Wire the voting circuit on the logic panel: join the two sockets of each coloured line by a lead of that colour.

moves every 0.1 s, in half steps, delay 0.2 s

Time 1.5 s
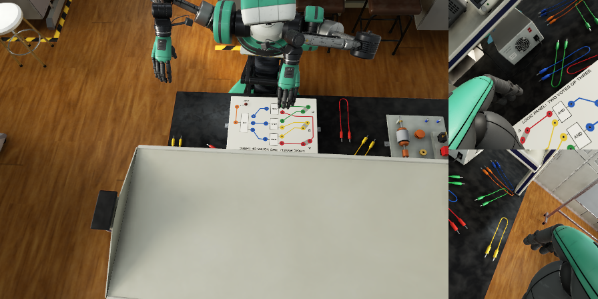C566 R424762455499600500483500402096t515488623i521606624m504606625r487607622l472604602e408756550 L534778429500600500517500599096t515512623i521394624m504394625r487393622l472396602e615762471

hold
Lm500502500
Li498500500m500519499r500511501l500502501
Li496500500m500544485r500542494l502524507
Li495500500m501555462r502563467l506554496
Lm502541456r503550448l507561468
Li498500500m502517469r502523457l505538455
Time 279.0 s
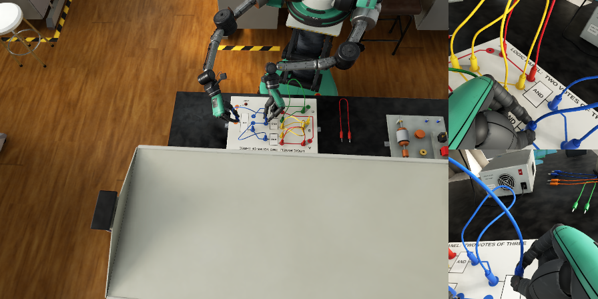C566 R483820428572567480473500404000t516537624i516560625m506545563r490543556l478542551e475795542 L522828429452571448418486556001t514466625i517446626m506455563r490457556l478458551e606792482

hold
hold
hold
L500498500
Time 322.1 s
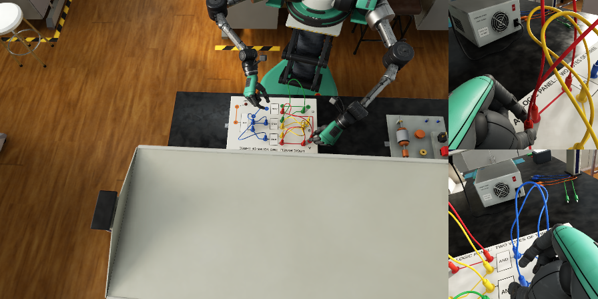C566 R516810438561566456442500419012t516528624i515566625m506543574r490540566l479539560e465784556 L569829403452585523549504587001t516466624i516444626m506455563r490457556l478458551e658791477

L500506500
L500508500
L500508500
L502508501
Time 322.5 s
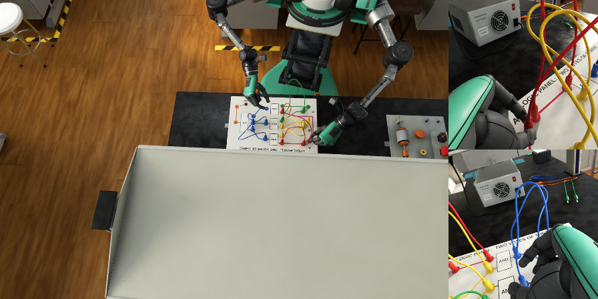C566 R516810438561566456442500419012t516528624i515566625m506543574r490540566l479539560e465784556 L569829403452585523549504587001t516466624i516444626m506455563r490457556l478458551e658792477

hold
Lt499485495i504518492
hold
L500506500
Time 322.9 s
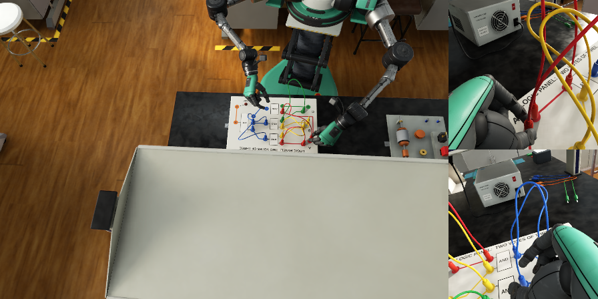C566 R516810438561566456442500419012t516528624i515566625m506543574r490540566l479539560e465784556 L569830403452585523549504587001t516466624i516444626m506455563r490457556l478458551e658792477

Lt503481493i497519491r500500501
Lt509470486i498528484l500500501
Lt512466483i500532480
L500504500t515466483i505534479
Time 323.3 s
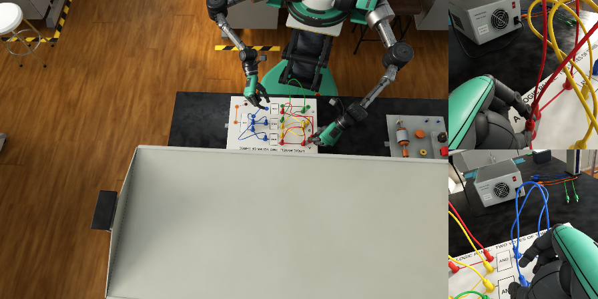C566 R516810438561566456442500419012t516528624i515566625m506543574r490540566l479539560e465784556 L569830403452585523549503587000t509465623i523447625m506455563r490457556l478458551e658792477

L500506500t517465483r500500499l501500500
L498508499t520466483i506531481
L498512499
L500518500t521465482
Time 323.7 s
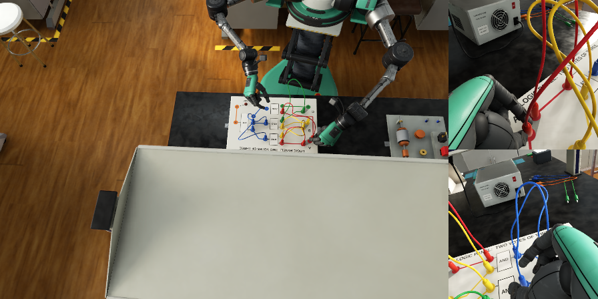C566 R516810439561566456442500419012t516528624i515566625m506543574r490540566l479539560e465784556 L569830403452585523549504587000t504463622i518449624m506455563r490457556l478458551e658792477

L500520500
L500524500t522465482
L498528499t523465481
L498532499
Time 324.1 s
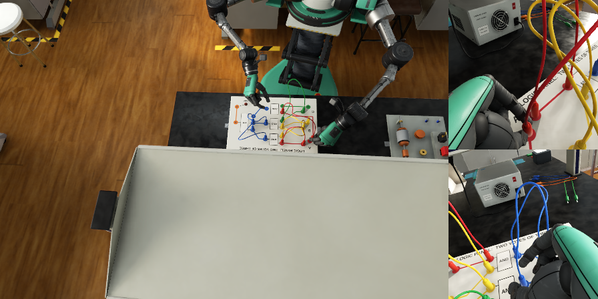C566 R516810439561566456442500419012t516528624i515566625m506543574r490540566l479539560e465784556 L569830403452585523549504587000t504463622i517449624m506455563r490457556l478458551e658792477

L499536502t513467484i506533479
L496532505i507534479
L494516508t507477489i506532481
L496512512501502498500t505508505i498494502m500501511r500503510l501503508
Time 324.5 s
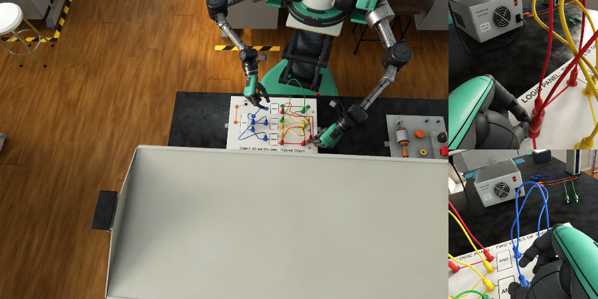C566 R516811438561566457442500419012t516528624i515566625m506543574r490540566l479539560e465785556 L570834402452585523548504588000t512455619i517450624m506455563r490457556l478458551e658794477

Lt506509507i498490503
Ll500502507
Lt508505503i500501500
Lt507490495i503519492m500500499r500500499l500500499
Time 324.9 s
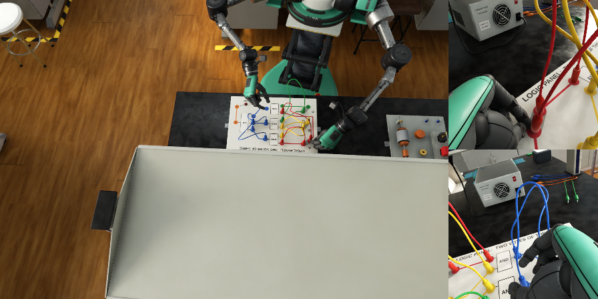C566 R516810438561566456442500419012t516528624i515566625m506543574r490540566l479539560e465784556 L570835402452585523548504588000t508453620i517450624m506457571r490460564l479461557e658794477

L500500500500500500500t509477487i507532482m500500497r500500497l501500497
Lt508472483i505537477
Lt507477486i502534478m500500497r500500497l501499497
Li505530480m500500497r500500497
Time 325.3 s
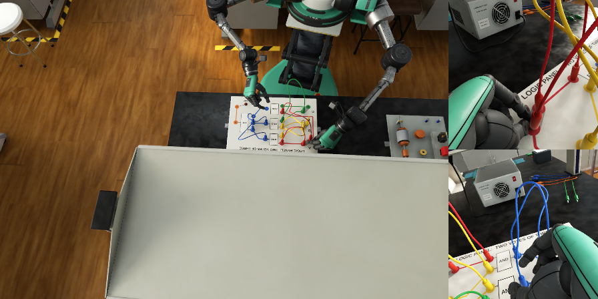C566 R516811438561566457442500419012t516528624i515566625m506543574r490540566l479539560e465785556 L570836402452585523548504588000t513450620i522448625m506456572r490460564l479461558e658794478

Lt510481489i506528481m500500497l500500498
Lm500500497r500500497l500500498
Lt510482490i506527483m500500497l500500498
L500496503500500500500t508489494i505520489m500500497r500499497l500499498
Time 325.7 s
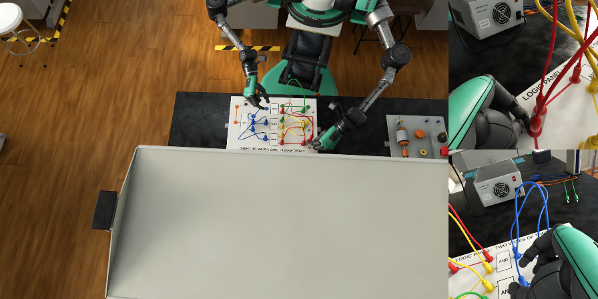C566 R516811438561566457442500419012t516528624i515566625m506543574r490540566l479539560e465784556 L570836401452585522548504588000t509446618i518453623m506455570r490460561l479460555e657794477

Lt507496498i504513495m500500497r500499497l500499498
Lt506504501i503504499m500500497l500499498
Lt505510504i501494503m500500497r500499497l500499498
Lt505509503i502495502r499498499l500499499
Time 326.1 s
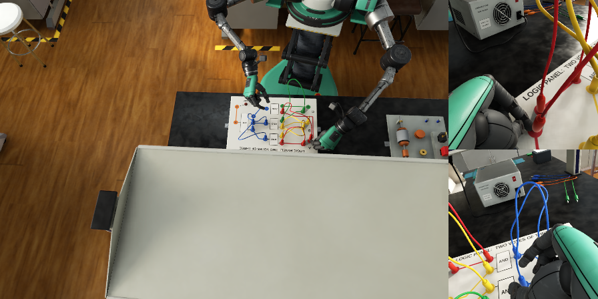C566 R516810438561566456442500419012t516528624i515566625m506543574r490540566l479539560e465784556 L570836401452585522548504588000t508448618i518455623m506454567r490459558l479460552e657794477

Lm500501500r499499501l500500501
Lm500501502r500500503l501501503
L499498502r500501503
Lm500501502r500500503l501501502
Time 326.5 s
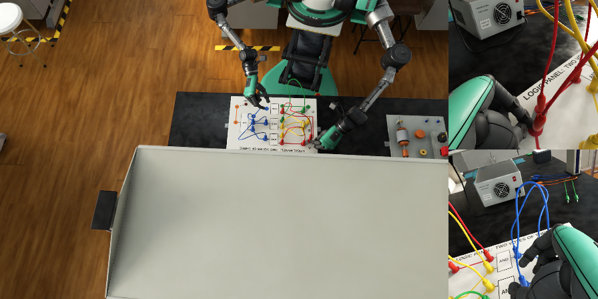C566 R516810438561566456442500419012t516528624i515566625m506543574r490540566l479539560e465784556 L571836401452585522548504588000t509453619i520453624m506455564r490458556l478458551e657794478

L499498502t503505501i501496501m500501502r500500502
Ll500500501
Li501497501
L498498506t501505501i500497501m500500502r500500501l500500501
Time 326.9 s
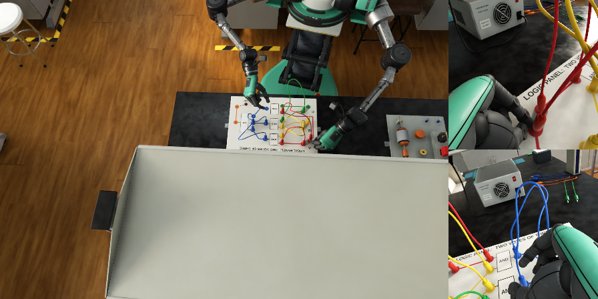C566 R516810438561566456442500419012t516528624i515566625m506543574r490540566l479539560e465784556 L571836401452585522548504588000t509455620i520452624m506456567r490458560l479460554e657794477

L497496508t501509502i499493502m500500504r500501503l501501502
L498498506500502500500t501512502i498488501m500500506r500502504l500501504
Lt502511502i498489500l500501504
Lt502507502i498493500r500500502l500500502
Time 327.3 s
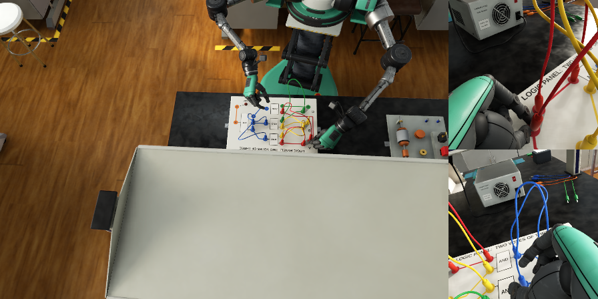C566 R516810438561566456442500419012t516528624i515566625m506543574r490540566l479539560e465784556 L570835402452585522548504588000t511462621i520446626m506456570r490459561l479460555e658794478

L500498500t501502501i498497500r500500502l501500501
Lt501500501i498500500
Li498500499r500500501
L499496502
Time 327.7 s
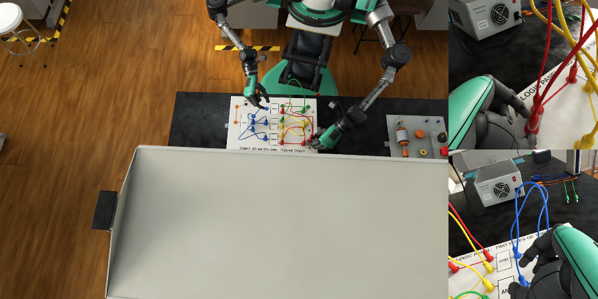C566 R516810438561566456442500419012t516528624i515566625m506543574r490540566l479539560e465784556 L570835402452585523549504587011t514472624i517435627m506456574r490460566l479461559e658794478

L499490504t501499501i499500499
L498470509
L496452515t501499500i500503500
L497454513t501494500i500504500
L500472510t500494500i500505500
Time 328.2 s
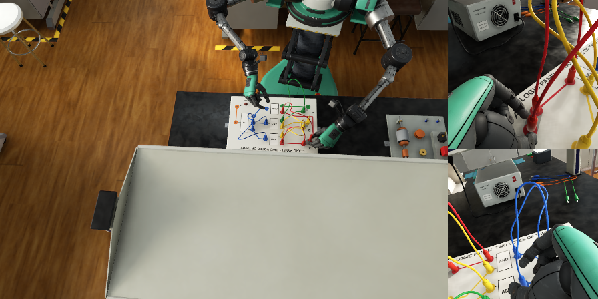C566 R516810438561566456442500419012t516528624i515566625m506543574r490540566l479539560e465784556 L569833403453585523549504587010t515471625i516436625m506456574r490460566l479461559e658793478

L499488504i500505500
Lt500495500i501505500
Lt500495500i501505500
Lt500498500
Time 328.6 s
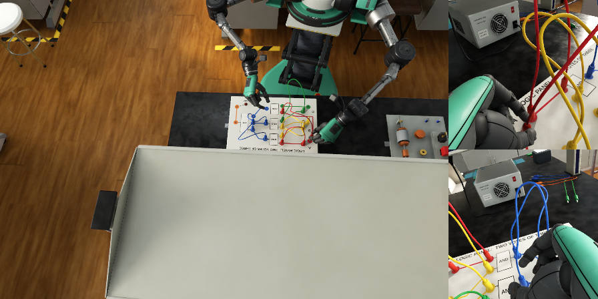C566 R516810438561566456442500419012t516528624i515566625m506543574r490540566l479539560e465784556 L569826405453585523549504587002t515465625i516441626m506456574r490460566l479461559e660791478

L499500502t500496498i500505498
L499504502t501491496i501509496m500500497r500499498l500500498
L500508500t501489496i501510496r500500497
L502512501m500500497r500500497l501500497
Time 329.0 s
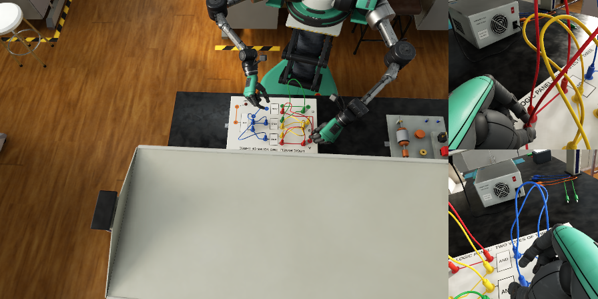C566 R516810438561566456442500419012t516528624i515566625m506543574r490540566l479539560e465784556 L569826405452585523549504587000t515464625i516444626m506456574r490460566l479461559e660791478

L503516500t501489497i502510497m500500497r500500497
L503520500t500493498i501506498m500500497r500500497l501500498
L503526500m500500497r500500497l500500498
L503530500m500500497r500499498l500499498
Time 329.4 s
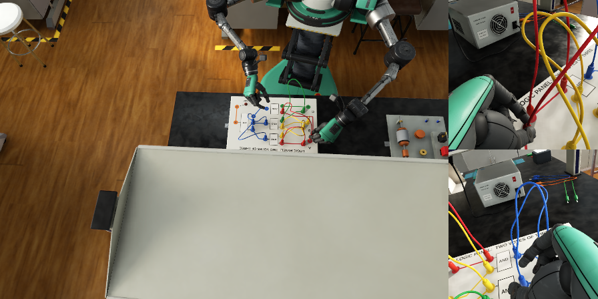C566 R516810439561566456442500419012t516528624i515566625m506543574r490540566l479539560e465784556 L569827405452585522549505587000t516464624i516445625m506456570r490460562l479461556e660791478

L503534500
L503538500t499491498i501507498l500499499
L504544498t499490497i501508497r499499499
L504548498t499488497i501510497m500500499l500499499
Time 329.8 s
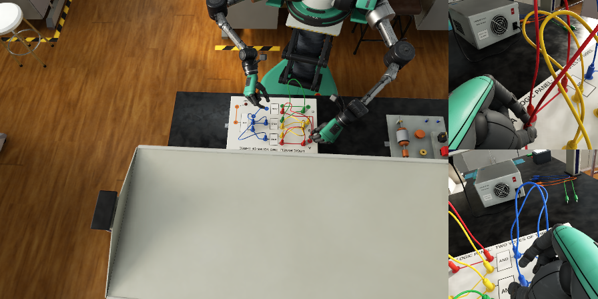C566 R516810439561566456442500419012t516528624i515566625m506543574r490540566l479539560e465784556 L569827405451584522549506587000t517464624i517445625m506456567r491459560l479460554e660792478

Li501511496m500499498r499499498l500499499
Lt499493497i501508497m500499498r500499498l500499498
Lt499492497i501508497m500499498r500499498
L507504498m500500498
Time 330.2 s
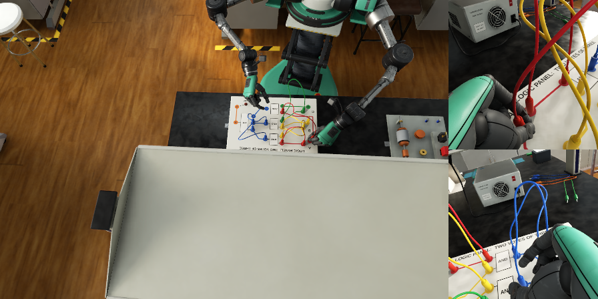C566 R516811438561566456442500419012t516528624i515566625m506543574r490540566l479539560e465785556 L568833405452585523549504587000t517459624i517448624m506456566r490459559l479459553e659794478

Lt499494498i501509497r500499499
hold
Li501508497
Lt500495499i501506498
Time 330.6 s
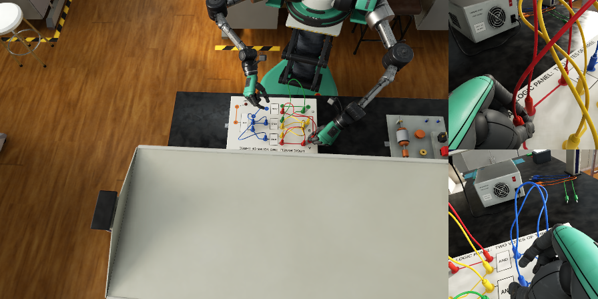C566 R516810438561566456442500419012t516528624i515566625m506543574r490540566l479539560e465784556 L568833405452585523549504587000t517458623i517448624m506455563r490457557l478458551e659794478

Lt500499499i500502499
L508502499t500501500i500499500
Li500499500
L507500498t500502500i500498500
L508498496t500503500
L508496496t500507500i499494499m500500502r500501502l500501501
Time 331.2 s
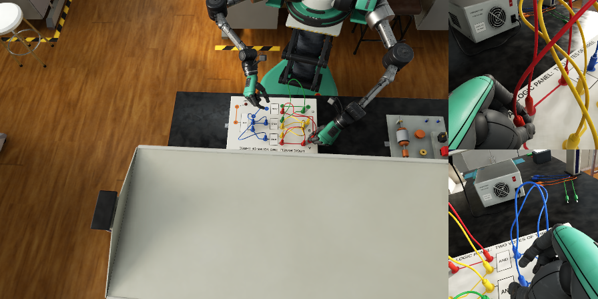C566 R516810438561566456442500419012t516528624i515566625m506543574r490540566l479539560e465784556 L568833406452585523549504587000t517459623i517445625m506455563r490457556l478458551e660794478

L510492497t499511501i498488500m500501505r500502503
L510486497t499510501i498487499m500501504r500503504l501502505
L508484499t499507501i498490500m500501506r500501506l500500504
L503488500i499497500m500499504l500501503
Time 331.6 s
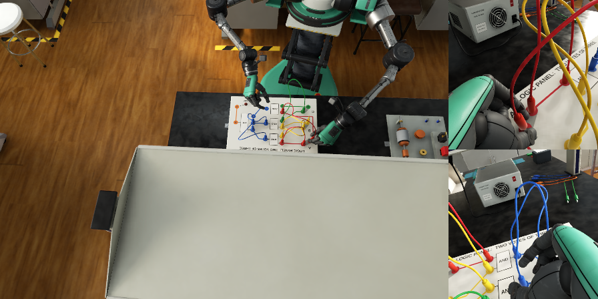C566 R516810438561566456442500419012t516528624i515566625m506543574r490540566l479539560e465784556 L570832405453585523549504587008t516468624i516435625m506456566r490459559l478459552e660794478

L502492501t499502500i500502501m500499504l500500502
L500496500m500500502r500500502
Li501503500m500500502r500500502l500500502
Lm500500502
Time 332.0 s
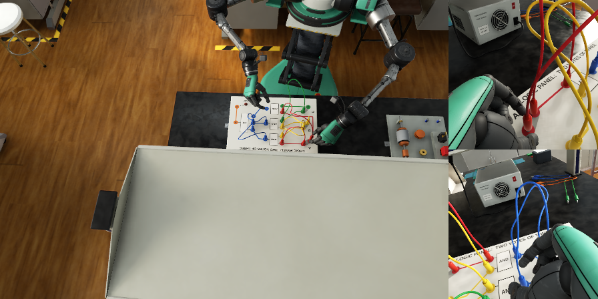C566 R516810438561566456442500419012t516528624i515566625m506543574r490540566l479539560e465784556 L570830405452585523549504587015t515473624i515430625m507456571r490460564l478460557e661793478

L500500500t500497500i500504500m500500502l501501502
L495500496t500496500i500504500
L491502493t500496500i500505500
Lt500496500i500505500
L497500498t500496500i500505500
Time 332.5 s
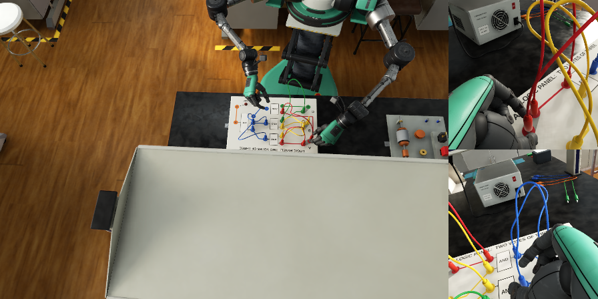C566 R516810438561566456442500419012t516528624i515566625m506543574r490540566l479539560e465784556 L570830404452585523549504587011t515471624i515434626m507456574r490460566l479461559e660793478

L500498500t500496500i501505500
Lt500496500i501505500
Lt500498500i501505500
Lt500496498i500505498
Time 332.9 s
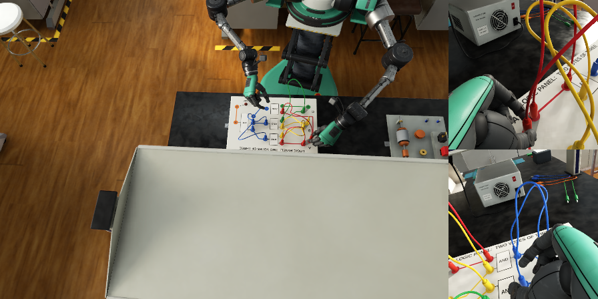C566 R516810438561566456442500419012t516528624i515566625m506543574r490540566l479539560e465784556 L569830404452585523549504587004t515467624i516440626m507456574r490460566l479461559e658793478

Lt501489496i502511495m500500497r500500497l500499498
Lt502482493i503516493l501500497
Lt502483494i503515494m500500497r500500497l501500497
Lm500500497r500500497l501500498
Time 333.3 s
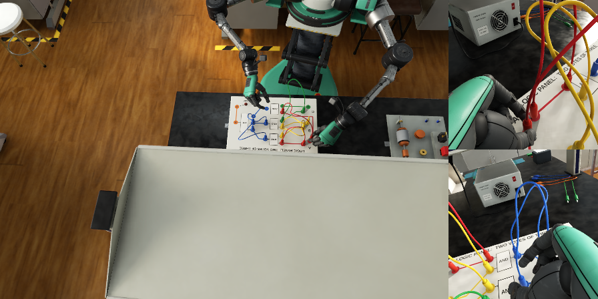C566 R516810438561566456442500419012t516528624i515566625m506543574r490540566l479539560e465784556 L569830404452585523549504587002t515466624i516443625m507456573r490460565l479461559e658793478

Lm500500497r500500497l500500498
Lm500500497r500500497l500500498
hold
L500502500m500500497r500499497l500499498
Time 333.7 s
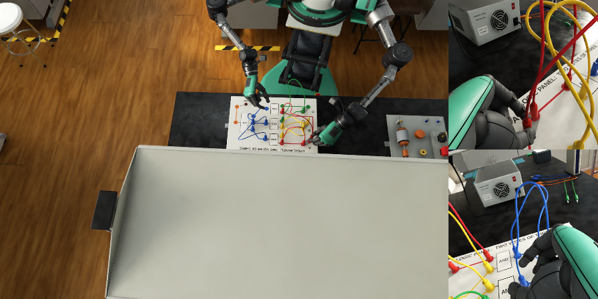C566 R516810438561566456442500419012t516528624i515566625m506543574r490540566l479539560e465784556 L569830404452585523549504587000t515465624i517443625m507456569r490460561l479461555e658793478

L500504500e501494498
L500506500
L500506500m500500497r499499498l500499498
L500508500
L502510501
